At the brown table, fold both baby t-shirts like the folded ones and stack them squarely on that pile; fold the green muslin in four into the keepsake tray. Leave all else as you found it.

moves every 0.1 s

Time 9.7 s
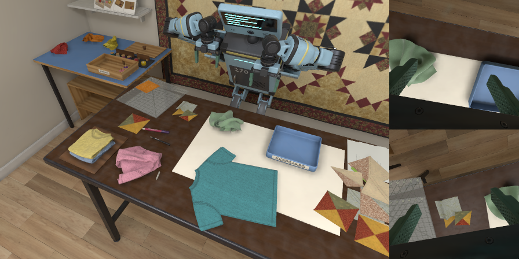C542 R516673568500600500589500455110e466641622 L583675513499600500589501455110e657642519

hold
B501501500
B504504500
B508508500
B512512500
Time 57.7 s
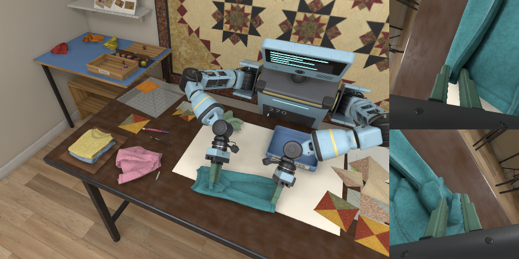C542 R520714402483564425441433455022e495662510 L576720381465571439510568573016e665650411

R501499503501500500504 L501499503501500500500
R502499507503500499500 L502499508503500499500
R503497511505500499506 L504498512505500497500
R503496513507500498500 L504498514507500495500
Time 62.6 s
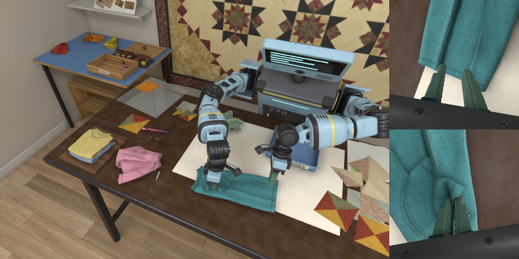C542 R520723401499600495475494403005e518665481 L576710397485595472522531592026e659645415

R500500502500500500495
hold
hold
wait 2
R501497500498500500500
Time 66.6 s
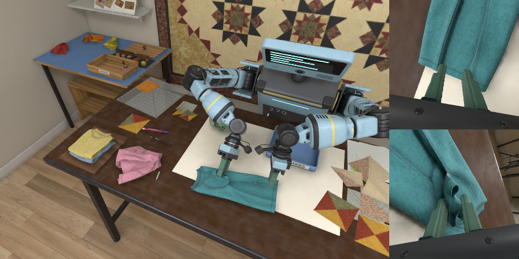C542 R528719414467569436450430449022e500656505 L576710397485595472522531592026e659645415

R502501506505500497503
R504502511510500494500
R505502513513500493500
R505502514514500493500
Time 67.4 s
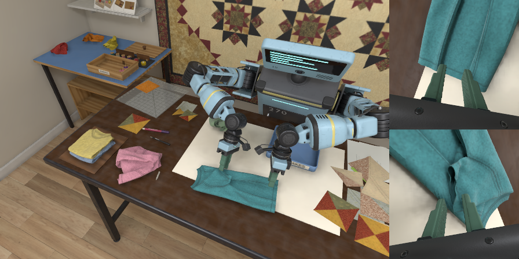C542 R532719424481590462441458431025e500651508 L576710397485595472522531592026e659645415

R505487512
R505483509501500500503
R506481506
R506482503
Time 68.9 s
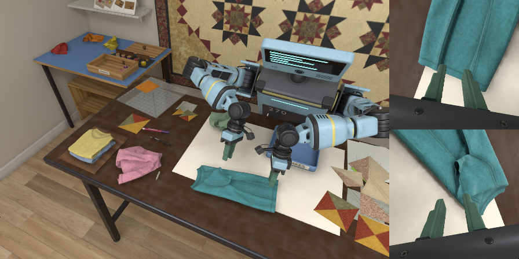C542 R535709429482591464441460430028e500647511 L576710397485595472522531592026e659645415

R504500498 L505500497 B500495500
R506500497 L506500497 B500494500
R508500496 L507500496 B500492500
R508500496 L508500496 B501491500
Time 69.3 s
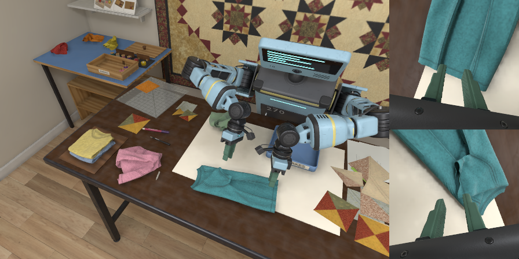C542 R535709429481591464441460430028e499646510 L576710397485595472522531592026e659645416

R507500496 L508500496 B501491500
R509500495e506496493 L509500495 B500490500
R511500495e507495492 L511500495 B500489500
R511499495 L511499495 B500488500
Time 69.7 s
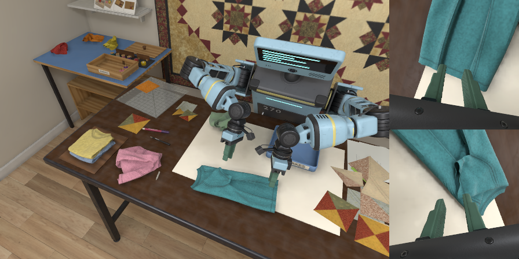C542 R535709429482591464441460430028e498645508 L576710397485595472522531592026e660645417

R511500494 L511500494 B501487500
R512501494 L512501493 B501486500
R513500493 L512500493 B501486500
R514500493 L513500494 B500485500
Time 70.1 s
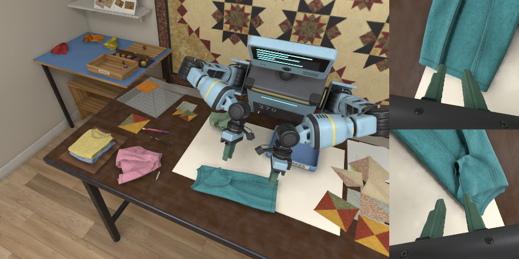C542 R535709429482591464441460430028e495645506 L576710397485595472522531592026e659645418

R514500494 L514500493 B500485500
R514500494 L514500493e514498500 B501484500
R514500492 L515500493 B501484500
R514500492 L514500492 B500484500
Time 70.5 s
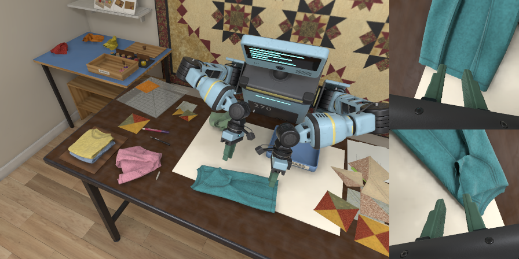C542 R535709429482591464441460430028e493644504 L576710397485595472522531592026e659645421

R515499493 L515499492 B500484500
R516499493e512496490 L515499493 B501483500
R515500492e513495490 L515500492 B501483500
R514501492 L514501492 B501483500
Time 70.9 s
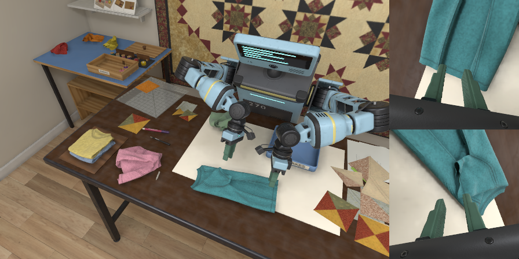C542 R535709429482591464441460430028e492643503 L576710397485595472522531592026e659646424

R516500492 L515500492 B501483500
R516500493 L515500492 B500484500
R514500493 L515500493 B500484500
R515500493 L515500493 B501484500
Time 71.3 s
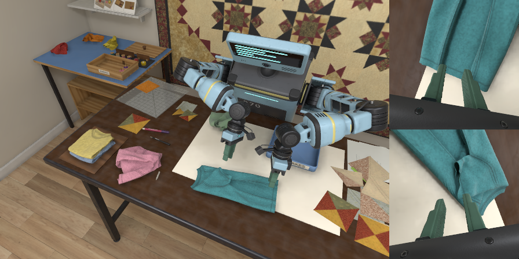C542 R535709429482591464441460430028e491643501 L576710397485595472522531593026e659647427

R514500493 L514499493 B501484500
R513501493 L513500492 B500485500
R513500494 L513500493 B500485500
R514499494 L514500494e511500502 B501486500
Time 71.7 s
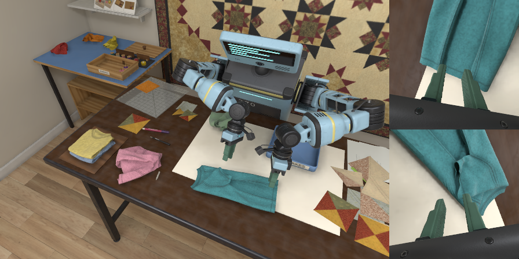C542 R535709429482591464441460430028e490644500 L576710397485595472522531593026e658649430

R512500494 L512500494e510498503 B501487500
R511501494 L511500493e510501502 B500487500
R511500494 L511500494 B500488500
R510499495 L510499496 B501489500
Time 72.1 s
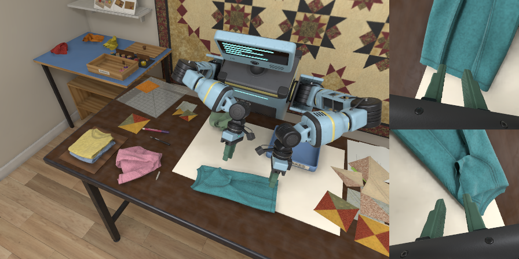C542 R535709429482591464441460430028e489644500 L576710397485595472522531593026e657649434

R509500495 L509500496 B501490500
R509501495 L508501495 B500490500
R508500497 L508500496 B500491500
R507499498 L507499497 B500493500
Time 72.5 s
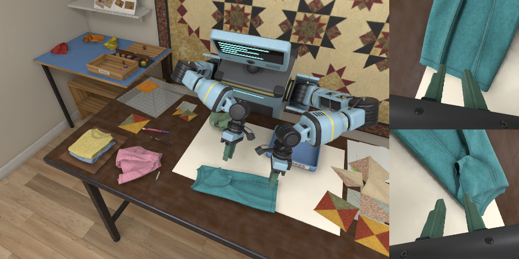C542 R535709429482591464441460430028e489645499 L576710397485595472522531593026e657650436

R506500497 L506500497 B500494500
R505500497 L505500496 B500495500
R504500498 L503500498 B500496500
R503500499 L502500499 B500497500
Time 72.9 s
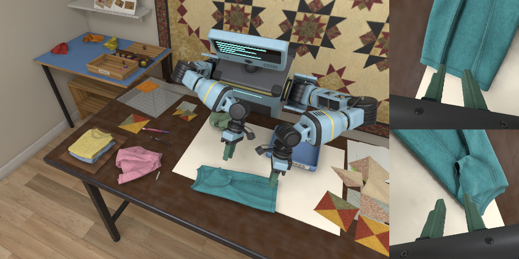C542 R535709429482591464441460430028e489645499 L576710397485595472522531593026e656651437

R502500499 L502500499 B501497500
R501500499
hold
hold
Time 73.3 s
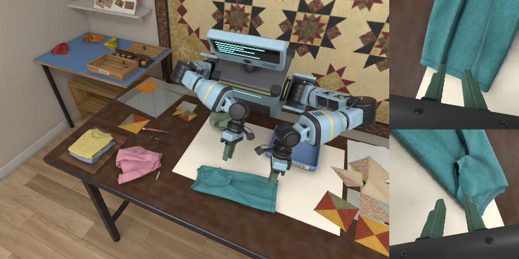C542 R535709429482591464441460430028e488645499 L576710397485595472522531593026e656651437

hold
hold
L500500500
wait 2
R506500498499501498500 L500500498502495501500e500505498
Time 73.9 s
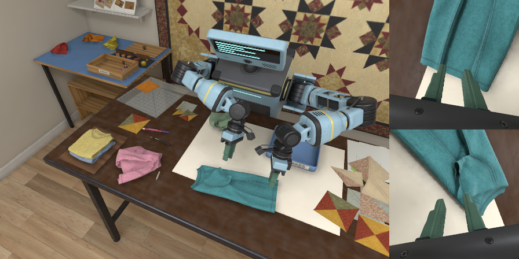C542 R535709429482591464441460430028e488645499 L576710397485595472522531593026e656651437

R511500495497502495500 L499500495503490502500e497510495
R514500494496502494500 L499501493504488502500
R515500493496502494503 L499500493505487502503
R517500493496502493500 L498500494505486502500
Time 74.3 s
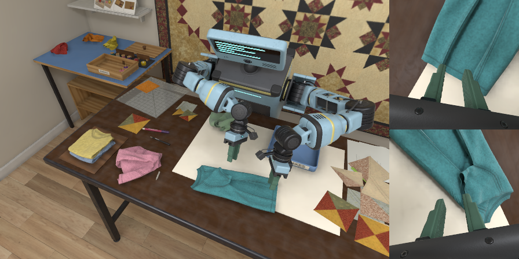C542 R541709427488591460436462434028e490646498 L576710394487596475505525597029e654653436

R518500493495502492500 L498500493505485502500
R519500492495502491500 L499501492505484502500
R520501492495502491500 L499501492505483502500
R520501492496503492500 L499500492505483501500
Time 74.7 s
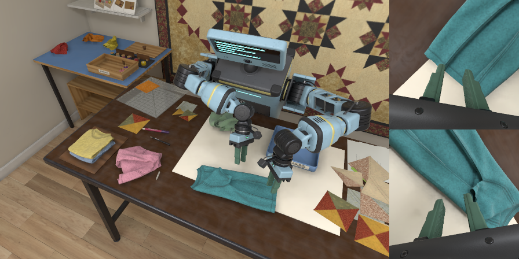C542 R549709423498589454429467438031e491649496 L575710391489597480480517596029e650654435

R520500491496503492500 L499500491505483501503
R520500491496502491500 L498500492505483502500
R520501492496502491500 L498500492504483501503
R520500492496502491503 L498500492504483501500e489497499
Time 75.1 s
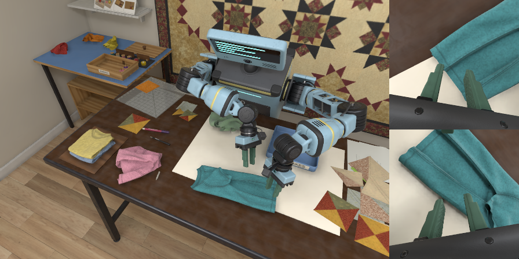C542 R558709420508586449422473443031e494652494 L575710387491598485455510589033e646654433

R519500492496502491500 L499501493504483501500
R519501492497502492500 L500500493504484501500
R519501492497502493500 L499501494503485501500
R518500492497502493500 L499500494503485501500
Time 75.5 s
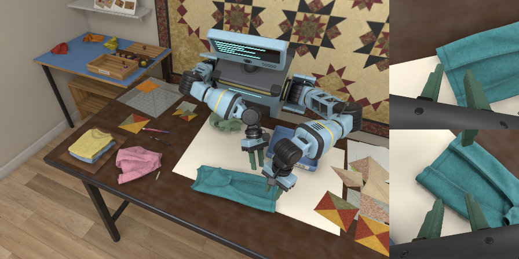C542 R567710416516582445418481447034e496655492 L575711384493599489434504575033e642654433

R515501494498502494500 L500500495503487500500
R509501496e503511496 L499500497501493500500
Re497521495 L500501499500498500500
R500500500500500499500e493527495 L500500500
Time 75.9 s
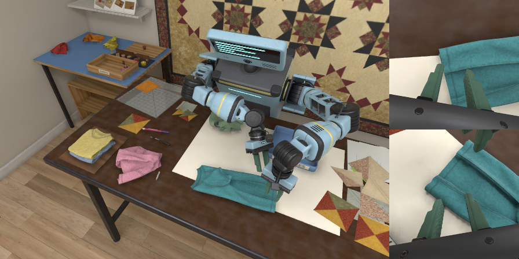C542 R571710415520580444416484448034e498661490 L574711383494599490425502566033e640654432

Re495528495
Re498529496 Le500501500
R501500500e499526497 L501500500500499500500
R506501498499501498500e505519496 L501500499501495501500
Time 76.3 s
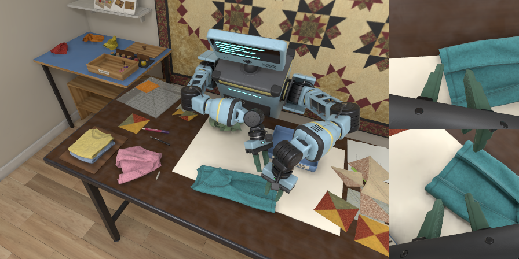C542 R571710415521580443416485448034e496673488 L574711383494599490425502566033e640654432

R512502495499502497500 L500501498502491501500
R514502494499501496500 L500501497501489501500
R513503494500501496500 L500503497501490501500
R512504495500502496500 L500504497501491501500
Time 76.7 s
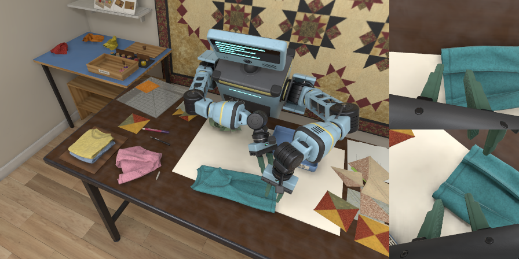C542 R577711412524578442414490450034e500676487 L575711381493599491416499554033e639655432

R512506495499501496500 L500506498501491501500
R511507495500501496500 L500507498502492501500
R509508496500501497500 L500508498502493501500
R508508496500501497500 L500508498501493501500
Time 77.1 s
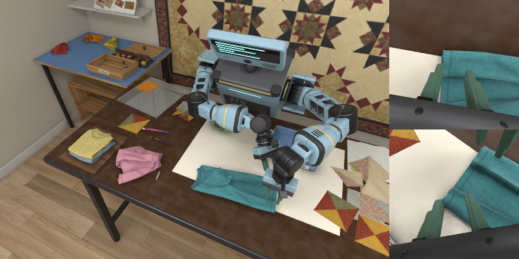C542 R582714410527577442412494452034e504679486 L575714380493599493410496543033e639656432

R508508497 L500508499501494501500e500501500
R507508497501500498500 L500508499501495501500
R507508497501500498500 L500508499501496501500
R505507497501501498500 L500508500501496501500
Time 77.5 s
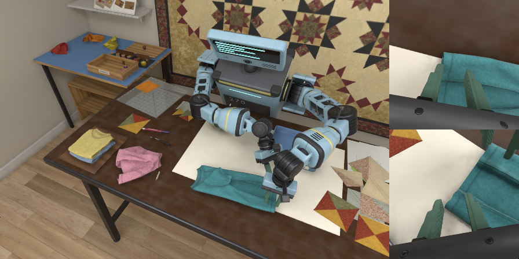C542 R585717409529577443412498453034e507682486 L575718380492599494407494536033e639657431

R505507498 L500507500500497501500
R503504499500500499500 L500506500500497501500
L500505500
R499500500 L500503500
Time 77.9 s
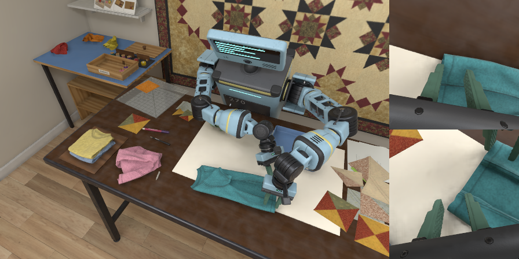C542 R586719409530577443412500453034e508683486 L575720380490599494405493532033e639659431

hold
hold
hold
R500501501 L501501498
R500502501 L503502497
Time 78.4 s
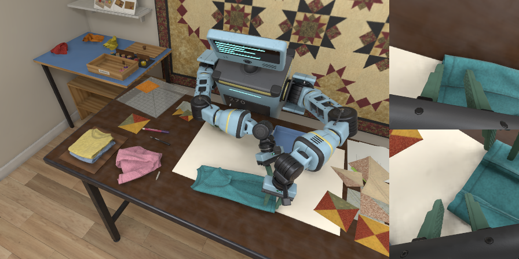C542 R586719409530576443412500453034e508683486 L575721379490599494405493532033e639659431

R499504501 L503504497
R499505501 L502505498
R500506501 L501506499
R501507500 L500506500
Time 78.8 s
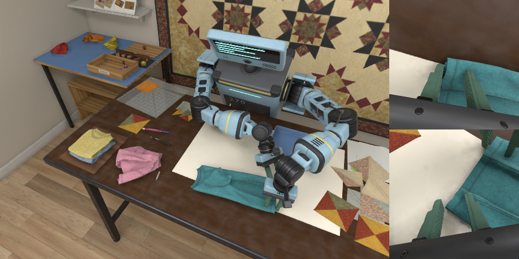C542 R586722409530576443412500453034e507684486 L576723379490599494405493532033e640660431

R500507500 L500506500
R500507500 L500506500
hold
L500504500
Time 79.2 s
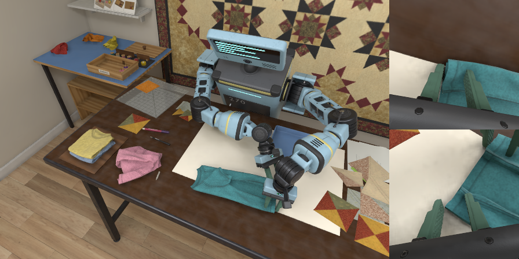C542 R586723409530576443412499453034e507685486 L576724379490599494405493532033e640661430

L500504500501500500500
hold
hold
R499503500501500500494 L500504500500500499496
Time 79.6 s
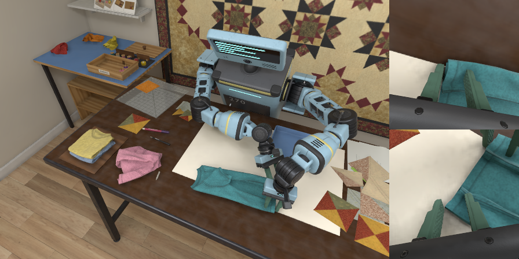C542 R586723409530576443412499453034e507685486 L576724379490599494405492532033e640661430

R498503499501500500490 L499504500500500499490
L498504500
R499503499501500500494 L499505500500500500495
R498503498 L498505500
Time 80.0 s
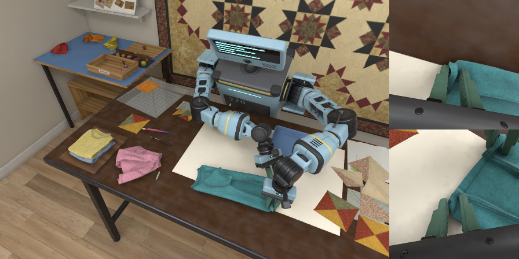C542 R585723409530576443412499453018e507685486 L575724379490599494406492532018e639661430

R498503499501500500494 L499505500500500499495
R498503499 L498505500
R498503499501500500494 L498505500500500500493
R497503498501500500494 L497505501500500500493
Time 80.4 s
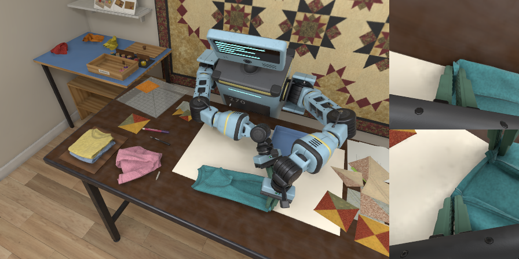C542 R584723409530576443412499453004e506685486 L574724379489599494406492532007e639661430

R497503497 L497505500
R497503498
R498503499500501500495
hold
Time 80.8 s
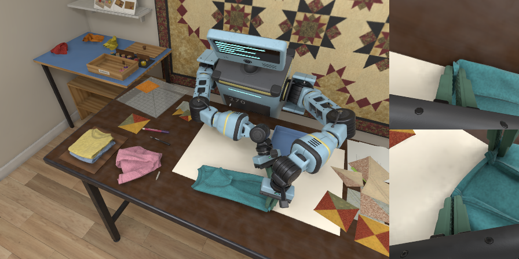C542 R584723408530576442412499453003e506686486 L573724379490599494405492532007e638661430

R499503499501500500500
hold
hold
R498496499 L499498500500499499500
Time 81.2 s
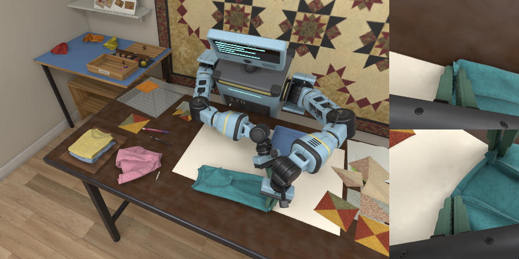C542 R584723408530576443412499453003e506686486 L573724379490599494405493532007e638661430

R498489500500501500500 L498491500500499498500
R497482501500502499500 L497484501499499498500
R497479502 L496479502498498498500
R496478502499502499500 L495478502498498498500
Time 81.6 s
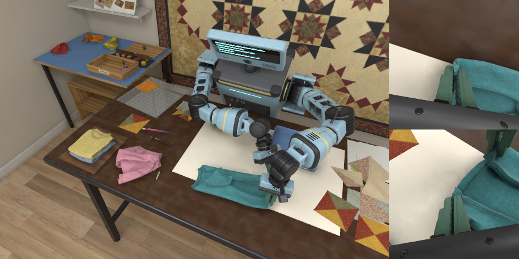C542 R582715409530576442411500455003e505682486 L572717380493599492404496529007e636657431

R494479501499503499500 L494479501499499498500e490486504
R492478502499504498500 L493478502499499498500
R491477503499504498500 L492478503499499498500
R489478503499505499500 L489478504498500499500
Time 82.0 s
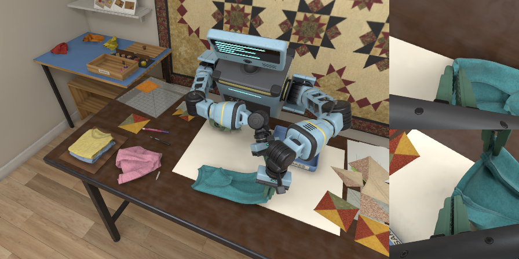C542 R578705409528574439408502460003e502677487 L569707381496599490404499528007e632652433

R488478504498506499500 L487478504497500500500
R483478505498508499500 L484479505496500501500
R479479507498510499500 L481480506496500502500
R478481507498511499500 L478482508495500502500
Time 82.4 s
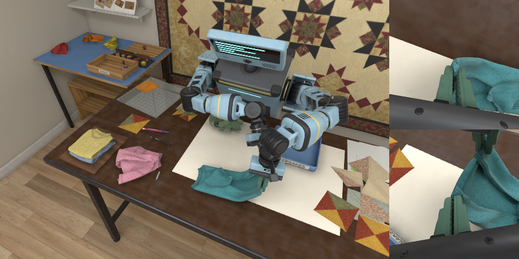C542 R571696412521572433404502473003e496672488 L561698383494599484404499528007e628647434

R477484507498511499500 L477484508495500502500
R475487508497511500500 L475488508495500502500
R474489508497512500500 L475490508495500502500
R473491508498513500500e485490508 L473491509496500501500
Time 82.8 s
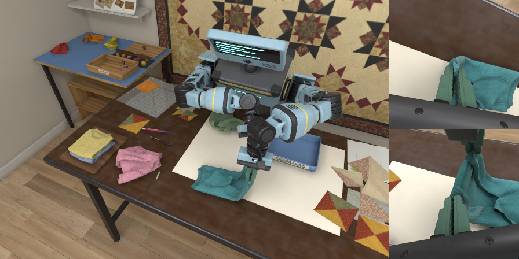C542 R559690415509569428401502490003e490669491 L550692387492597477404499528007e622644436

R472492509498513499500 L473492510497500501500
R472494509498512499500 L473495510497500502500
R473497508498512499500 L474498509497500502500
R475500507498512499500 L476500508497500501500
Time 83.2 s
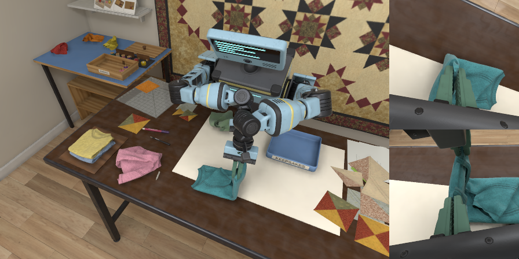C542 R547688419496566425400504508003e483666494 L538690390490596472404498528007e613643439

R476502507499511499500 L476502508497500501500
R477504507499510499500 L477504507497500501500
R478505507498510499500 L479505507497500501500
R480506506498509499500 L481506507498500501500
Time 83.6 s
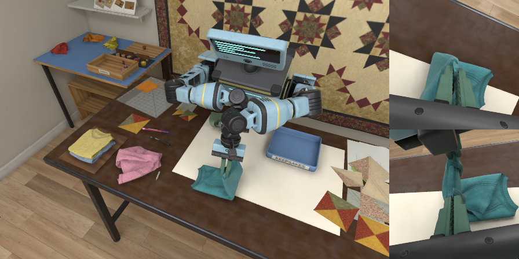C542 R537690421486564425403507523003e478667497 L528692393489594468404498528007e605643440

R482507506499508498500 L483506506498500501500
R484507505499507498500 L485507505
R487506504499506499500 L487506504499500500500
R492504502500504500500 L492503503
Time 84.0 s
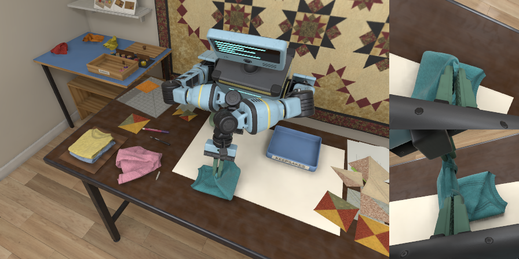C542 R531693423480564426406509533003e474669499 L522694395489594466404498528007e599645442

L498501501
hold
hold
hold
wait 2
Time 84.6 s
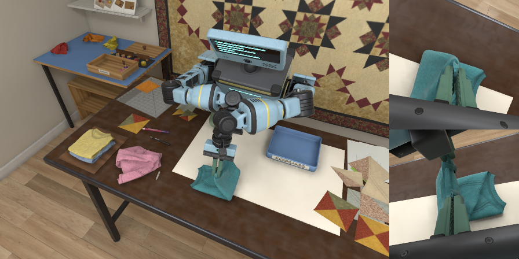C542 R530693423480564426406509533003e474670499 L521694395489593466404498528007e599645442

R496503502499502499500 L496503501
R492507504499504499500 L492506503e491501504
R489510504499505498500e495504503 L488509505499500500500
R488511505499506498500e494502504 L488510505
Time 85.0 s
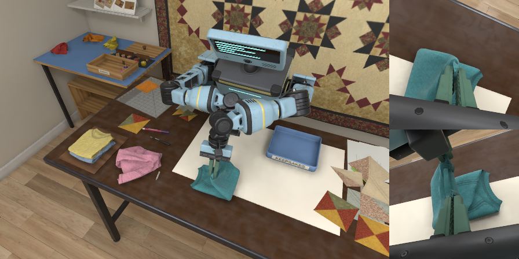C542 R527696425477563426409512539003e472671500 L517697397488593466404499528007e596646443

R488512505499506498500e493507504 L488512505
R488514505499506498500e493509504 L487514506500500501500
R487515505499506498500 L486514506499500501500
R487516506498506499500 L488515506
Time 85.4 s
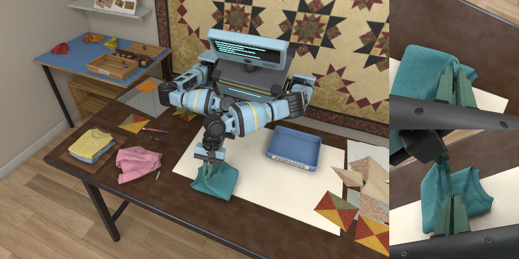C542 R521702427472563427413515546003e469674501 L512703399488593465404498528007e591649444

R489518505498506498500 L488518506
R490518504498505498500 L489517505499500501500
R490518504498504498500 L490519505
R491519504498504498500 L490519505499500500500
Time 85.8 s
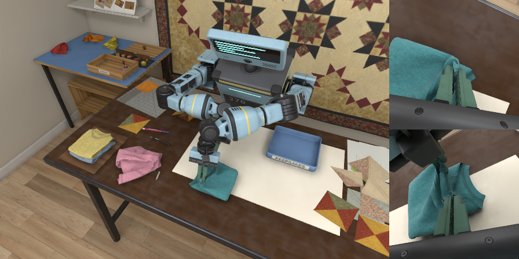C542 R517710429469562428417519552003e466680504 L507711401487592464404498528007e587653445

R493517503499503499500 L492517504499500500500
R494515502 L494516503
R496513501 L496513502
R497512501 L497511502
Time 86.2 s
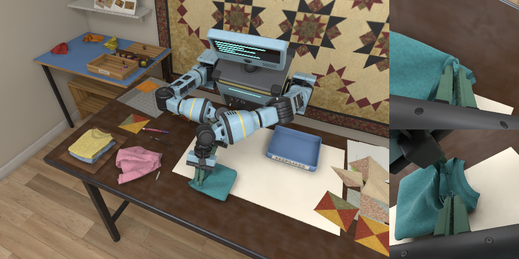C542 R514717430468561428418520554003e464684505 L504718402487592463404498528007e584657446

R498509501 L498509501
R499507500 L499507500
hold
R500502500
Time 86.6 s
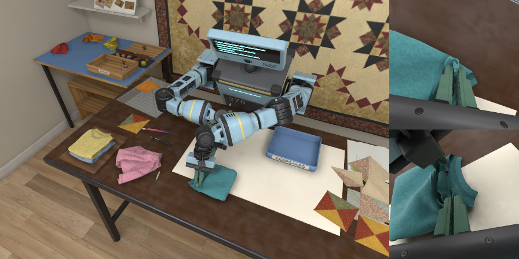C542 R514719430468561428418520554003e464686505 L504720402487592463404498528007e583658446

hold
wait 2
R501500500499501500523 L501500500499503499519
R501500500499500500525 L501500500499505498521
R501500500501499501500 L501500499
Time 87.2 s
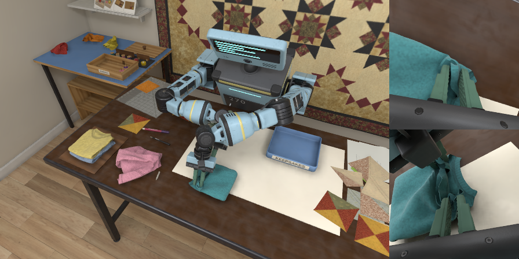C542 R514719430468561428418520554018e464687505 L504720402487592463405500532024e583658445

R500499499502498502500
R500500499501498502500 Le501504498
R500500500e500497500 Le503510495
Re500496500 Le504513494
